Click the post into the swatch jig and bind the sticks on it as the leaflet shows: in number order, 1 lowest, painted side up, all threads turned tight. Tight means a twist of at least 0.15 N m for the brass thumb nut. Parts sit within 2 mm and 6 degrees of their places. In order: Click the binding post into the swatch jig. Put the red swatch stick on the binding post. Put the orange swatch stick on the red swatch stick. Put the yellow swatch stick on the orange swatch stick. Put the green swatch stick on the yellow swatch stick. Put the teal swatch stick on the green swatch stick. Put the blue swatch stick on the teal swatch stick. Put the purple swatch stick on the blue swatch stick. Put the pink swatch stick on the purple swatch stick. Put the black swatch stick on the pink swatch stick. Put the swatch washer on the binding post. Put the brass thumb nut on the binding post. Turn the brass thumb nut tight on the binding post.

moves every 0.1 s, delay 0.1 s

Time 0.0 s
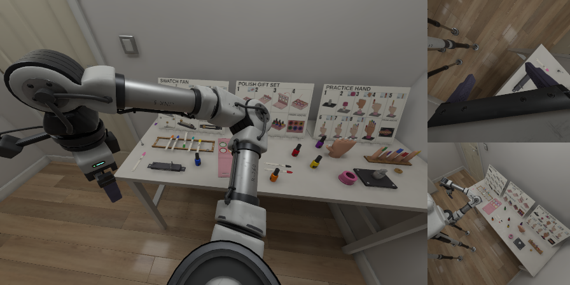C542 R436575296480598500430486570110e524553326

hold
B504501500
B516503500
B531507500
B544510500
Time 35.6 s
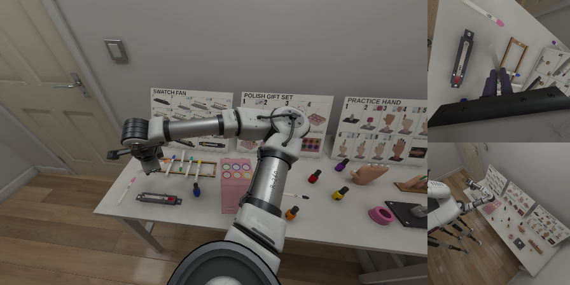C542 R443609333480593531458464583009e545554319

R504503476486522499500
R504504476486522497500
R504508477485522495500
R505514479486520494500
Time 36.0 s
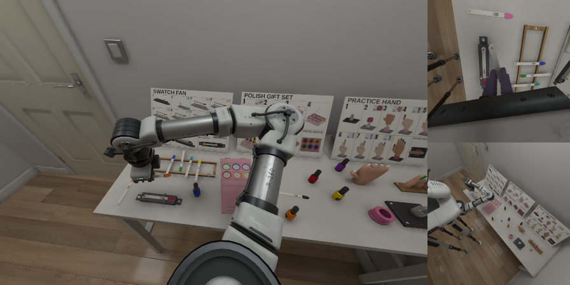C542 R445611322489598516490483598009e541553320

R504520482488516494500
R503525487491512495500
R502523492495507497500
R501518497
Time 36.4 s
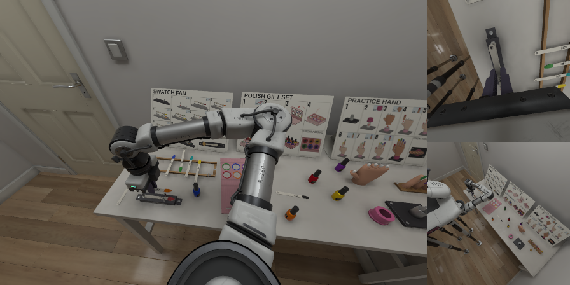C542 R446620315499600501511499599009e536554323

R500510499500500499500
R500504500
R500501500500500500500
hold
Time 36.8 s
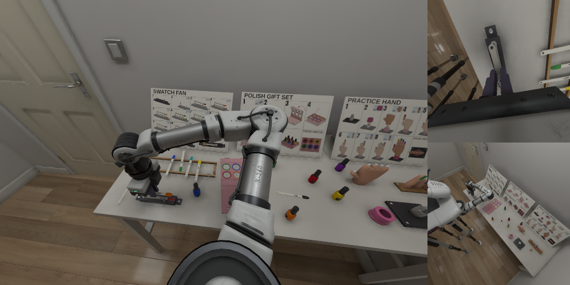C542 R446624314500600500512500599009e535556324

hold
R500503501
R500505501
R500505501
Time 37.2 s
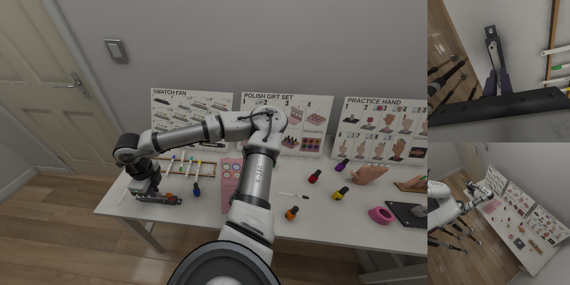C542 R446625314500600500512500599009e535556324

R500505500
R500505500
R500504500
hold
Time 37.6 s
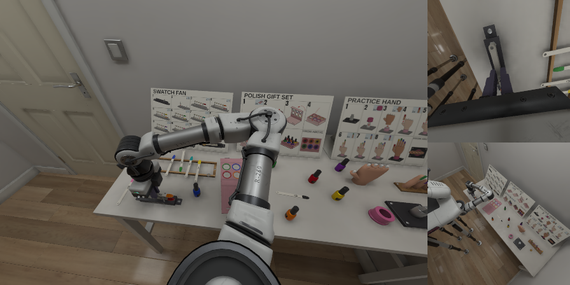C542 R446627315500600500512500599009e535557324

hold
hold
R500503500
R500505500
R500505500
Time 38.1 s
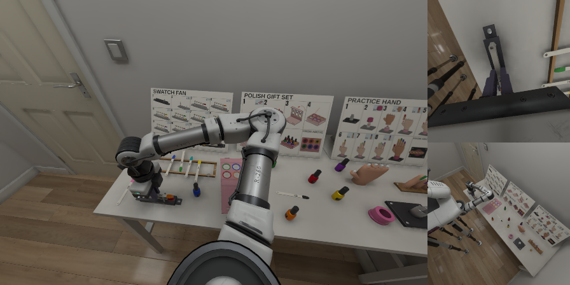C542 R446628315500600500512500599009e535557324

R500504500
R500504500
R500504500
R500504500
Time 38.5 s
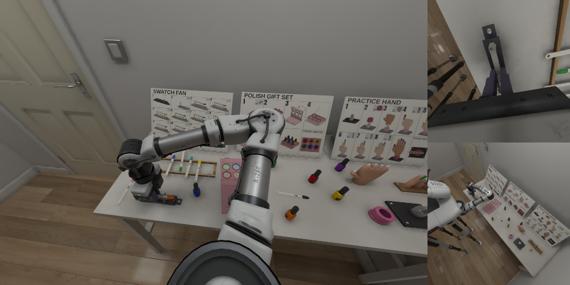C542 R446630315500600500512500599009e535558325

R500503500
hold
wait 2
R500502500
R500504500
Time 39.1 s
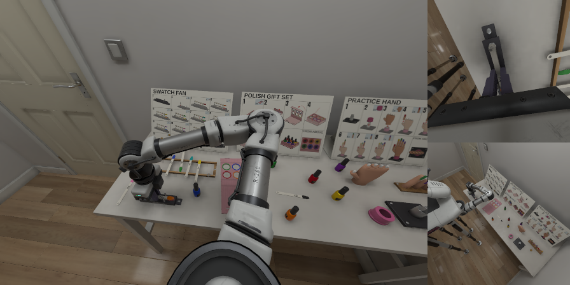C542 R446631315500600500512500599009e534559325

R500504500
R500503500500500500510
R500503500500500500509
hold
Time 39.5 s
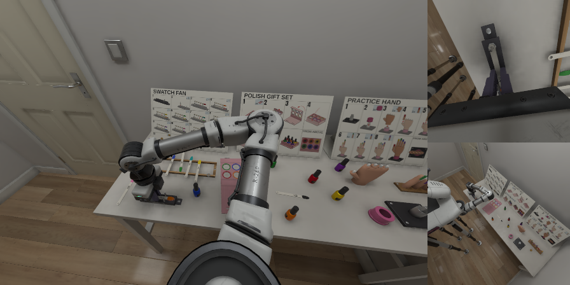C542 R446632315500600500512500599009e534559325

hold
hold
hold
hold
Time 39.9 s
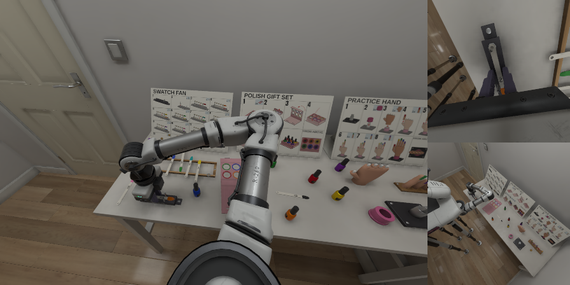C542 R446632315500600500512500599018e534560325

hold
R500489500
R501476501
R502465503502498501500
R503459505504494503500
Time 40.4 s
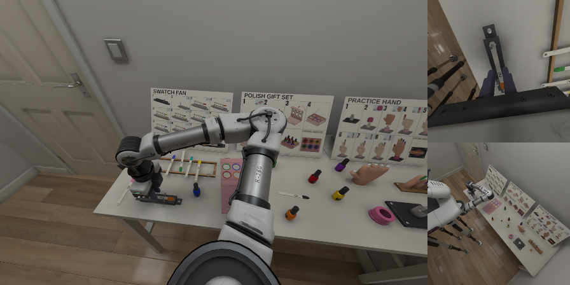C542 R447625315500600501512499599018e535557324

R507463510508488504500
R510471515511484505503
R511481522514480505500
R511489527515478504505
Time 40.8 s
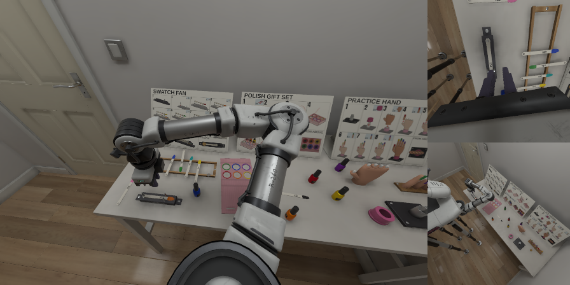C542 R450610320492599514493486599018e543551319

R511494530515477501500
R513497530514477498503
R517499527512476494500
R521500522510475492503
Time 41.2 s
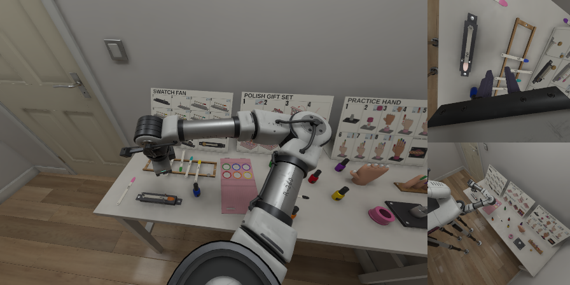C542 R456608333484594530460466585026e554554313

R524500516507475490500
R526500511504476488500
R527501507501476488500
R527501505498476488500
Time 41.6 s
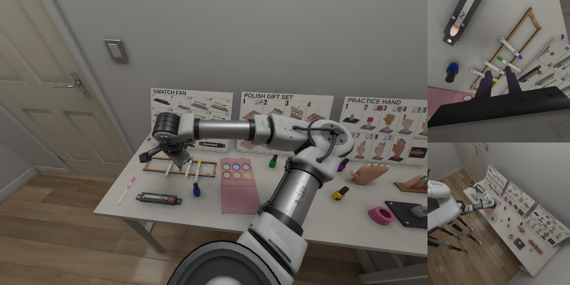C542 R467608339487594533427469560029e562556307

R525502506494476488500e508506494
R522504507490476488500e502507500
R520508509487478490500
R518512510486479491500
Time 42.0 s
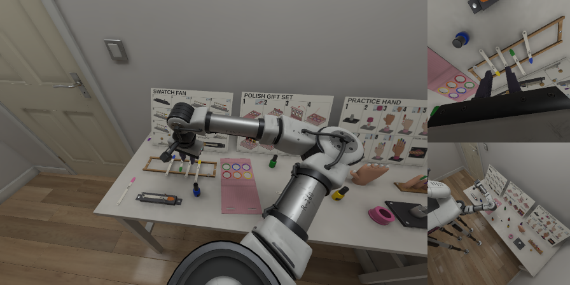C542 R477609342494598519406488532029e566558303

R514519508488483494500
R510525506491487496500
R506524503494493498500
R502519501
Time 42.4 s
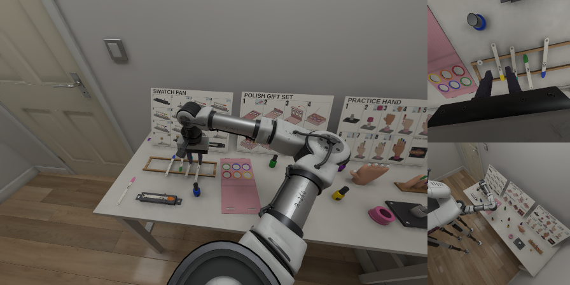C542 R483618345499600501400499510029e565564306

R500511500500500499500
R500505500
hold
hold
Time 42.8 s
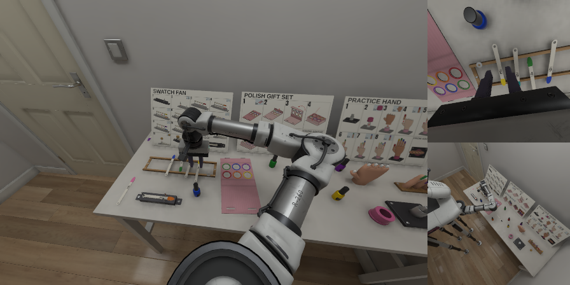C542 R483622345500600500400500509029e565566307

hold
R500509502500500500493
R500518504500500501490
R500523504
R501522502
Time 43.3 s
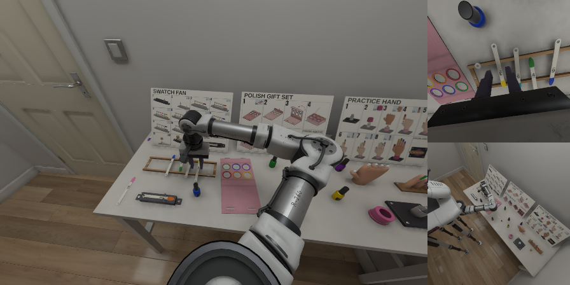C542 R483626346500600500400500509028e565568308

R500516501
R500509500
R500504500
R500501500
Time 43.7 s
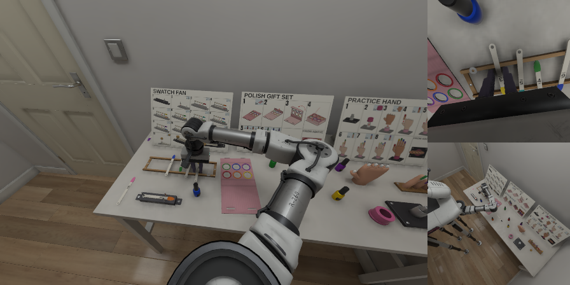C542 R483634346499600500400499509019e565572308

hold
R500500500500500500481
hold
hold
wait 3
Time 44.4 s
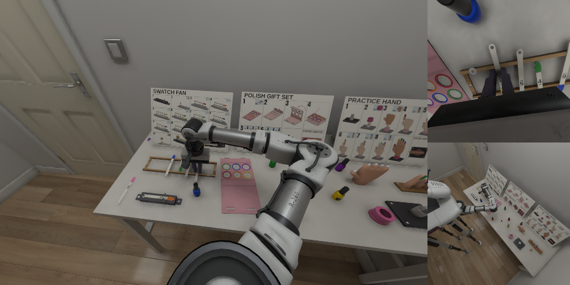C542 R483634346499600500400499509010e565572308

R500499500
R500496500
R500492500
R500483500
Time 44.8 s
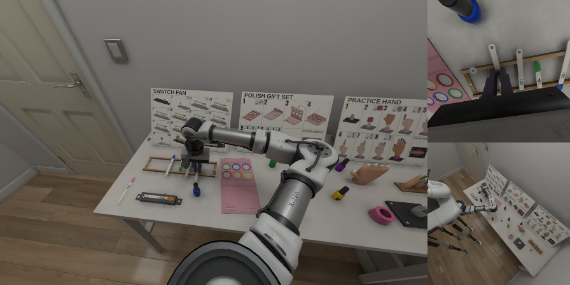C542 R483633346499600500400499509009e565572308

R500476500
R500473500
R500475500
R500483500
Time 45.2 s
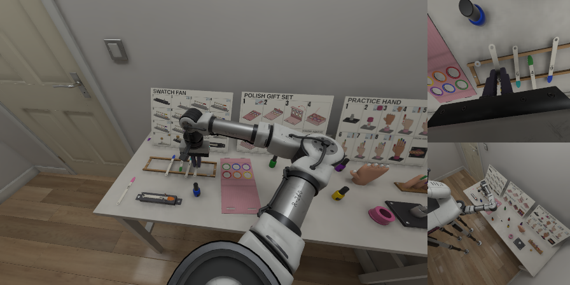C542 R483622346499600500400499509009e565567307

R500491500
hold
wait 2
R500500500
R500498500501501500500
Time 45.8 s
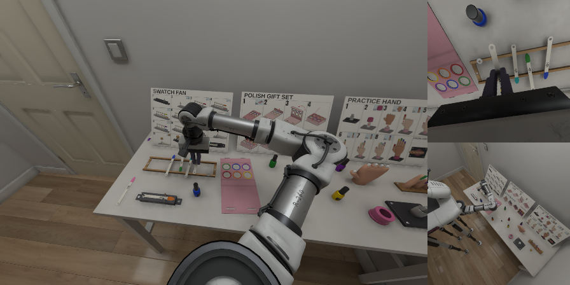C542 R483619346499600500400499509009e564564307

R497491498503504500500
R493483496506508502500
R488479493510513504500
R485479491513517506500
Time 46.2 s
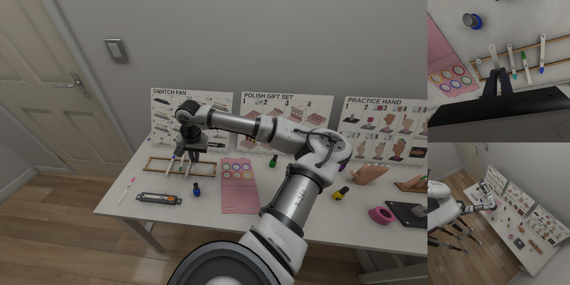C542 R481614345498600507402497518009e565562306

R483485489513520508500
R481491489512522510500
R479495491509523511500e498498502
R476498492506523512500e493501508
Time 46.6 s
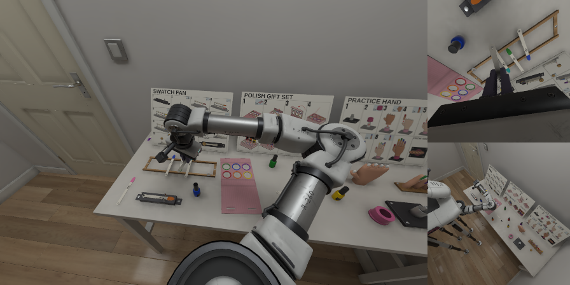C542 R473608341492596528413479545009e566556303

R474500493503523513500e489498510
R474500492499524512500e485495512
R474500489496524511500e482497515
R476500485493524510500
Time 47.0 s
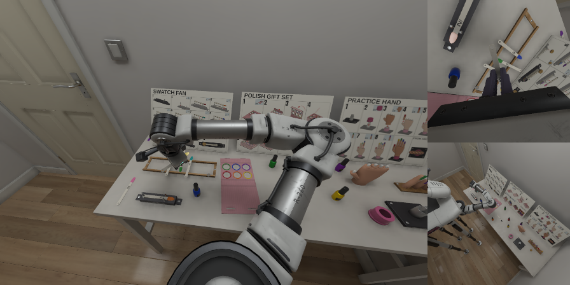C542 R462608337486593534440465572009e561555308

R480500479491524509500
R483501474489523506500
R486503471487522503500
R489505470485522500500
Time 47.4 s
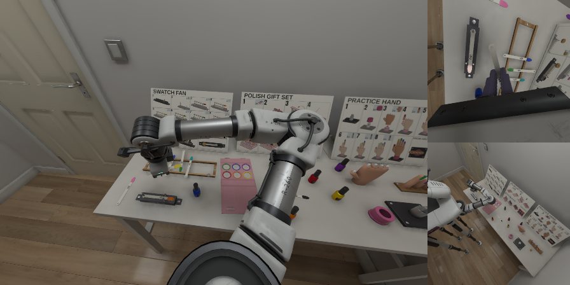C542 R453608328486596526473471592009e552554314

R489509473484522497500
R488514477485521495500
R490522483488517494500
R493527489491512495500
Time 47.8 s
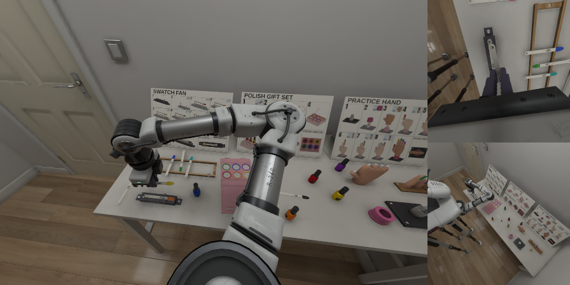C542 R448613317496600507503494600009e541551319

R495525494495507497500
R498519497
R500510499
R500504500
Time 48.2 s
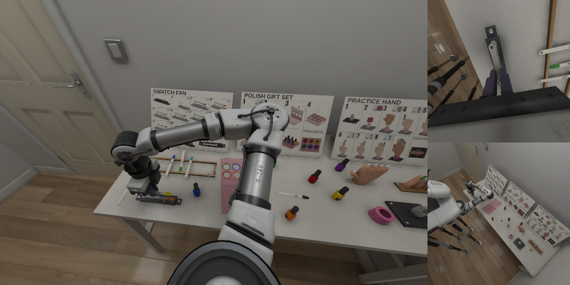C542 R446623314500600500512500599009e535554323

hold
hold
hold
R500502500
R500505501
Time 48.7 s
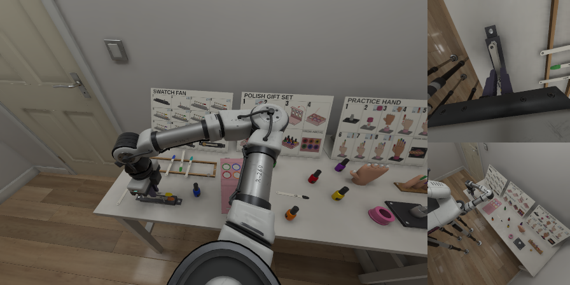C542 R446624314500600501512499599009e535555323

R500506501
R500506500
R500505500
R500504500
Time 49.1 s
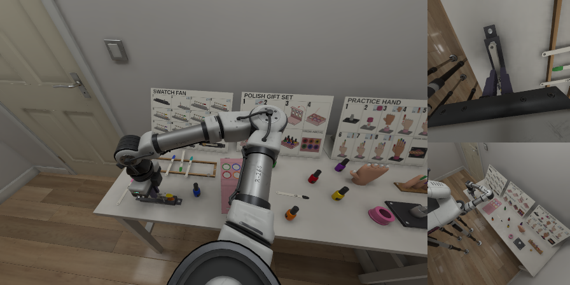C542 R446626315500600501512499599009e535556324

R500502500500501500500
hold
hold
R501502500
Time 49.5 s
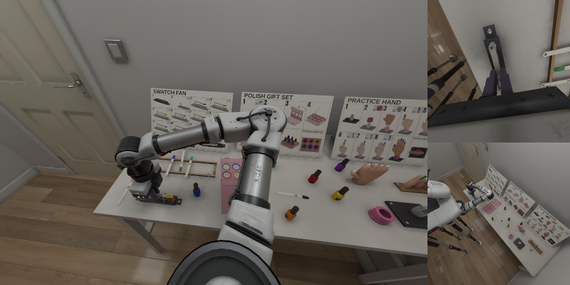C542 R446627315500600500513500599009e535556324

R501504500
R500505500
R500505500
R500504500
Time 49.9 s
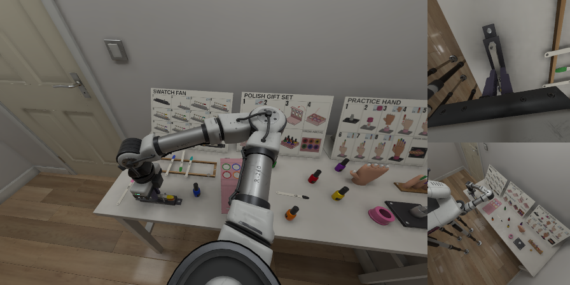C542 R446629315500600501513499599009e535557324

R500504500
R500504500
R500503500
hold
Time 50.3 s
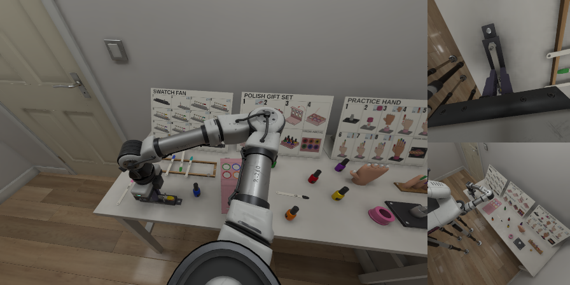C542 R446630315500600500513500599009e534557324

hold
R500502500
R500503500
R500503500
R500503500500500500510
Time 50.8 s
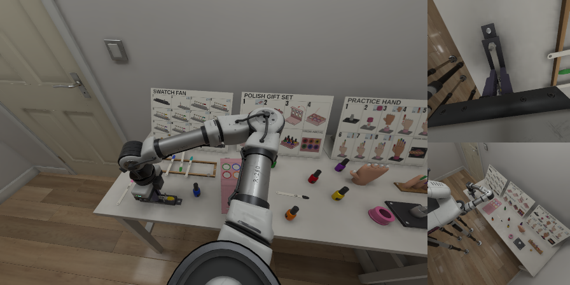C542 R446631314500600501513499599009e534558325

R500502500500500500509
hold
hold
hold
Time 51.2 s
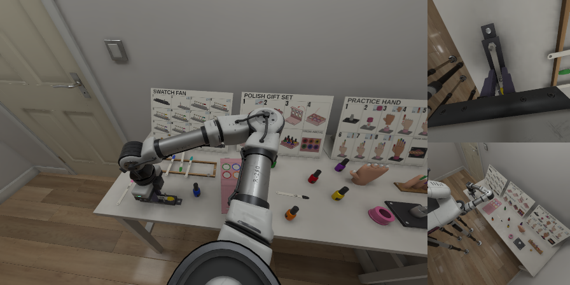C542 R446632315500600501513499599018e534558325

hold
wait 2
R500488500
R500475501
R501464504502503502500
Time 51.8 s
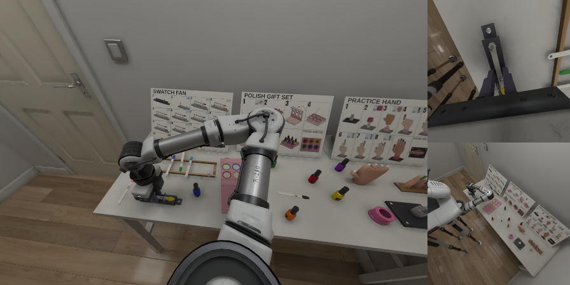C542 R446630314500600500513500599018e535557324

R502459508504506503500
R503463516507512506500
R504471524510517509503
R506481528511520511500e525497486
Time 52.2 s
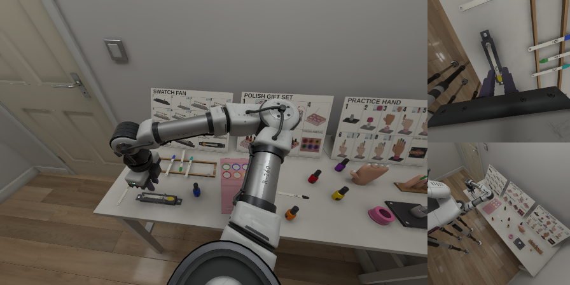C542 R447614318495600507523494597018e540549320

R507489531511522512506e524516493
R508495533509524512500e520520495
R509498533507525511504
R510498533504526509500
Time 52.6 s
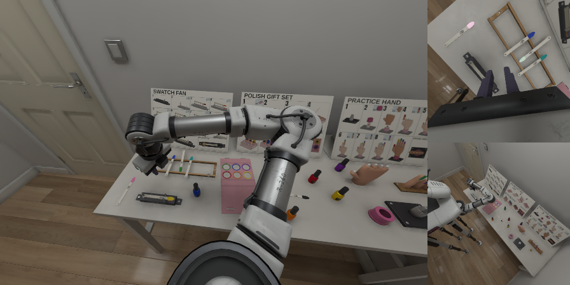C542 R450608332484595526555487582024e550553315

R510499534500526508500
R511501533496526506500
R512501531492526503500
R511502528488525501500
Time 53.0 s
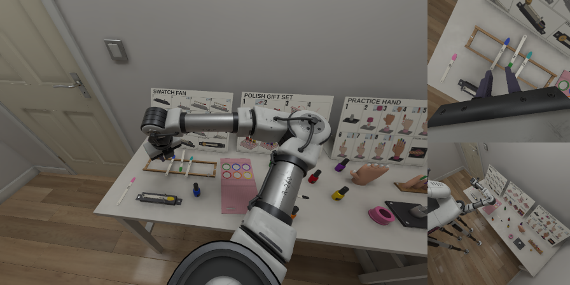C542 R455607346485593533584495554028e553554313

R511504526485523500503
R510509524484522498500
R510515521484520496500
R508522516486516496500
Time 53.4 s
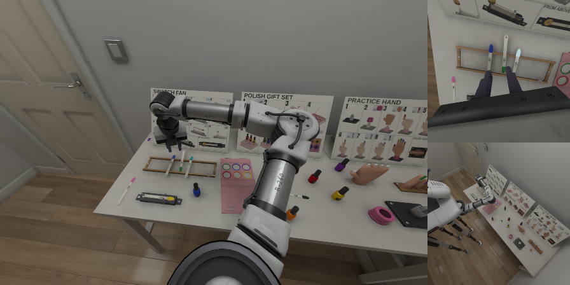C542 R460610358494599516598503521031e548555317

R505527512490512497500
R503526507495507498500
R501521502498503499500
R500512500
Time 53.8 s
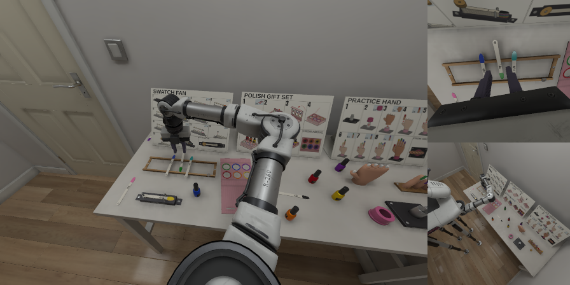C542 R463620363500600500600500502031e543560321

R500505500
hold
R500500500
hold
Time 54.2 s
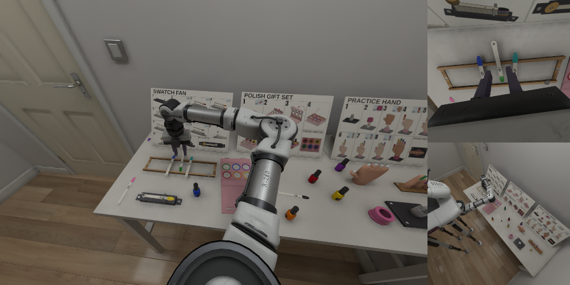C542 R463624363500600500600500501031e543561322

hold
R500504501504501500495
R500509501508502500488
R500513501510502500500e507503497
R500515501510502500500
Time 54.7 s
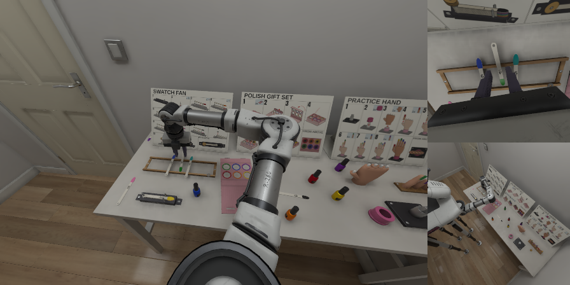C542 R463626364500600508600500499023e544561321

R500515501507502500500
R500514501
R500511501501500500500
R500506500
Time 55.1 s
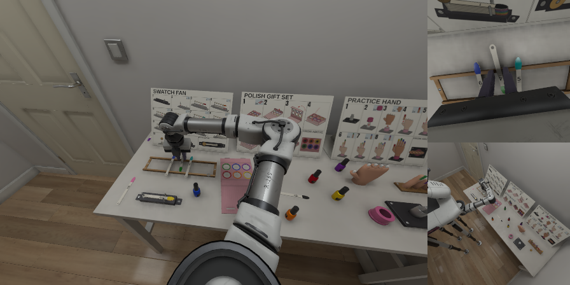C542 R463632364501599516600500497019e545563321

R500502500
R500501500
R500500500500500500481
hold
R500500500
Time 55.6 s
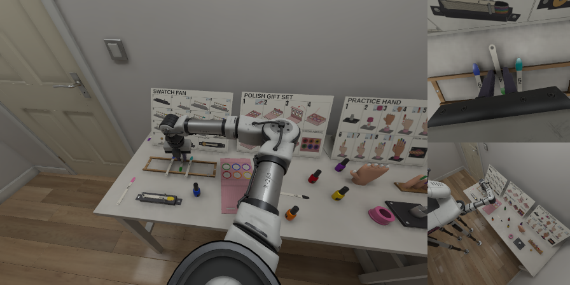C542 R463633364501599517600500497019e545564321

hold
hold
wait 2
R500497500
R500492500
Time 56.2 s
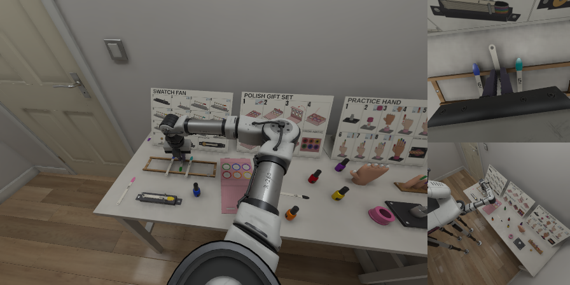C542 R463633364501599517600500497009e545564321

R500483500
R500475500
R500473500
R500475500
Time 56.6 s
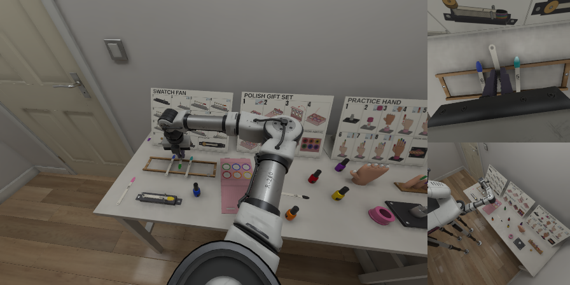C542 R463626364501599517600500497009e545560320

R500483500
R500491500
R500497500
hold
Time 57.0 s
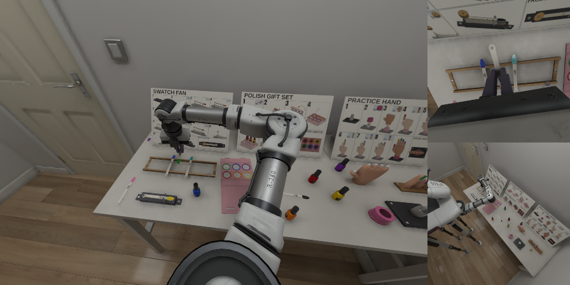C542 R463619364501599517600500497009e545557319

hold
R498490495502496501500
R496481490504491501500
R493477484507485502500
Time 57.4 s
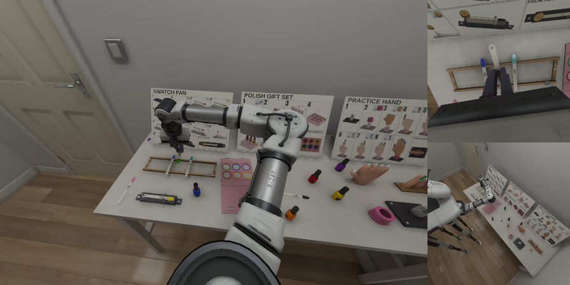C542 R463617363500598518600500500009e546556318

R490479479509480502500
R490485476510477501500
R489492474510476500500
R489497472509475499500
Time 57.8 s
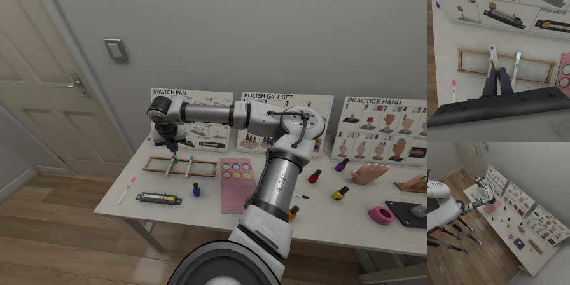C542 R459608355491595529596500528009e551552314

R488499470507474497500
R489500469505474495500
R489500468502475493500
R490501468499475491500
